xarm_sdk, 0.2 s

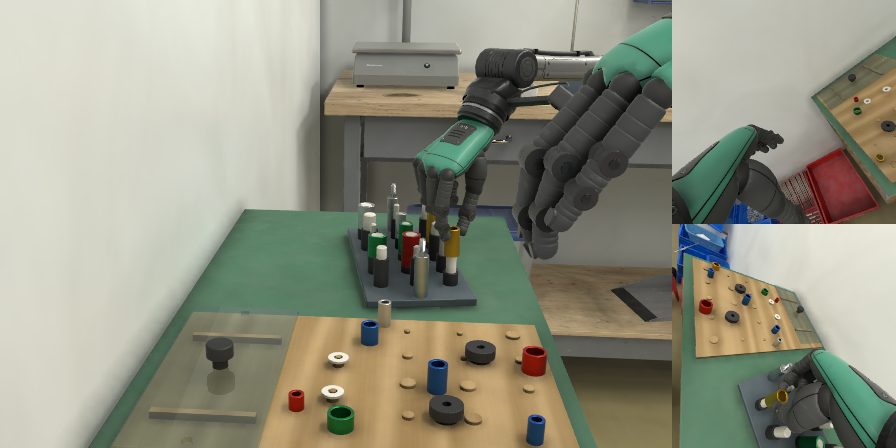R 462 -258 909, 0 0 -100, 75 66 0, 7, tips 16 32 124, 16 63 126, 7 45 65, -10 42 57, -21 41 52. L 440 295 1094, 0 1 -100, -100 1 0, 96, tips 15 12 123, 21 -106 124, 4 -106 125, -13 -107 122, -28 -104 102. Base. Camera 603 702 1227, 1 -95 -31, -100 -1 1
right.set_servo_cartesian([461.8, -257.9, 909.4, -179.9, 0.0, 131.0])
right.set_gripper_position(60)
right.move_thumb(15.5, 32.1, 124.2)
right.move_index(15.7, 63.0, 125.6)
right.move_middle(6.9, 44.8, 65.0)
right.move_ring(-10.2, 42.0, 57.3)
right.move_little(-21.5, 41.1, 51.9)
left.set_servo_cartesian([440.2, 294.9, 1094.4, 179.8, 0.4, -90.4])
left.set_gripper_position(850)
left.move_thumb(15.1, 12.0, 123.1)
left.move_index(21.1, -105.7, 124.2)
left.move_middle(4.0, -106.2, 125.3)
left.move_ring(-12.5, -106.9, 121.5)
left.move_little(-28.1, -104.4, 102.2)
base.move(0.0, 0.0, 0.0)

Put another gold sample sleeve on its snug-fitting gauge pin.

right.set_servo_cartesian([460.9, -257.9, 894.8, -180.0, 0.0, 131.0])
right.set_gripper_position(0)
right.move_thumb(16.2, 37.6, 122.9)
right.move_index(16.4, 57.2, 124.2)
right.move_middle(6.8, 44.9, 64.6)
right.move_ring(-10.3, 42.0, 57.2)
right.move_little(-21.5, 41.9, 51.3)
left.set_servo_cartesian([440.3, 294.9, 1094.3, 179.8, 0.4, -90.4])
base.move(0.1, 0.1, 0.0)
